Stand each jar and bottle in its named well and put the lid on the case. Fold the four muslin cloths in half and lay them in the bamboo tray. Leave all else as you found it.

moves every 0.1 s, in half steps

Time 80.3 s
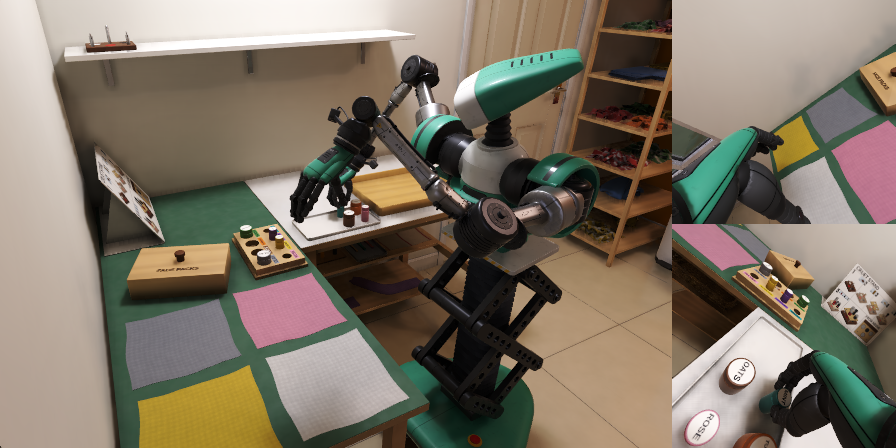C528 R502686648500600500410500457019t515529624i524562626m506564626r490541558l479541553e567569648 L489608478499600500586501550096t515512623i521394624m504394625r487393622l472396602e571607451

R502466500
R500456498r500501499l500501499
R491446494
R482446488
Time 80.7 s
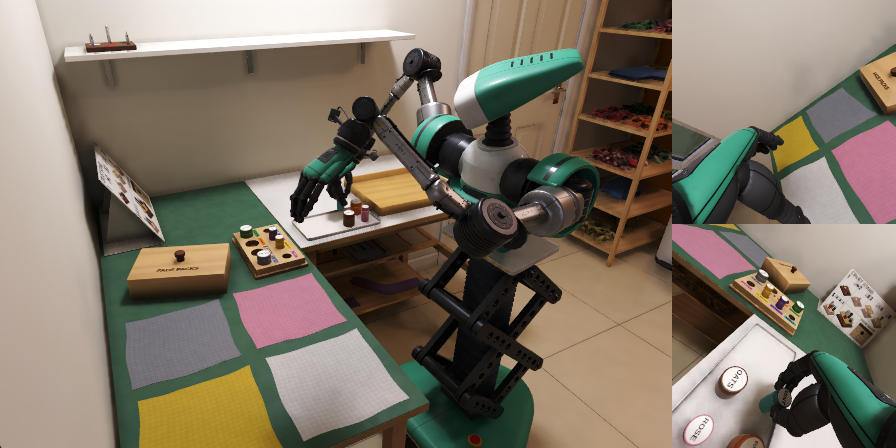C528 R501679647500600501410500457019t515529624i524562626m506564626r490542556l478541551e567562642 L489608478499600500586501550096t515512623i521394624m504394625r487393622l472396602e571607451

R466464479
R451484468
R444496464
R442500464498502500500
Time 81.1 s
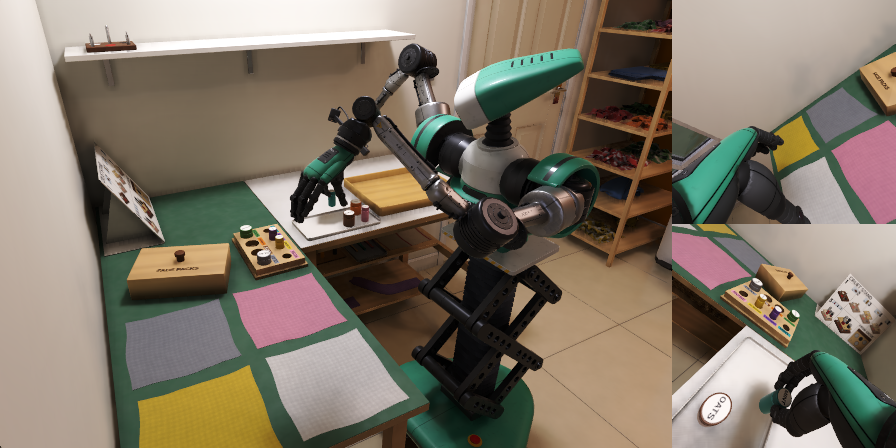C528 R493672642500600500410500457019t515529624i524562626m506564626r490542556l478542551e562559639 L489608478499600500586501550096t515512623i521394624m504394625r487393622l472396602e571607451

R444500464
R444500464t502515496i499492498r499501499
R444498462t502517495i498491497m500491496
R442498462t502519494m500490496
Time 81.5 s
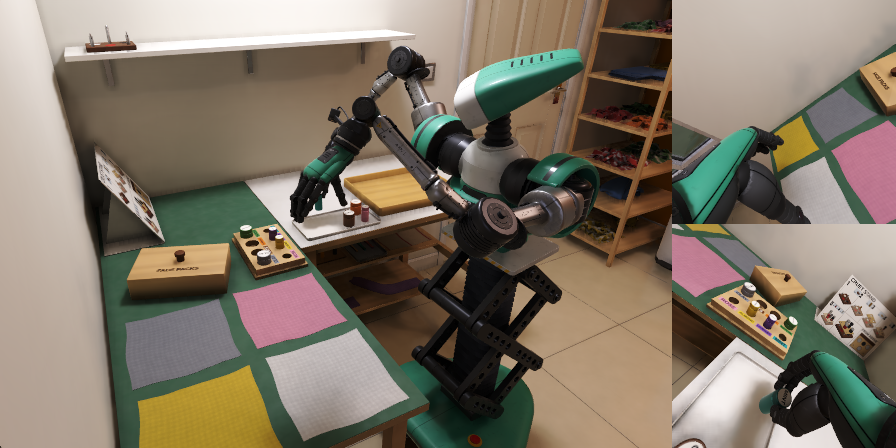C528 R481673634500600500410500457019t516529624i524562626m506564626r490543556l478542551e553561637 L489608478499600500586501550096t515512623i521394624m504394625r487393622l472396602e571607451

R444500462500502502500t502520494i498490497
R444500464t501514496i499493498m500493497
R444498464t501516495i499492497m500492497
R444498464t502518495i499491497m500491497
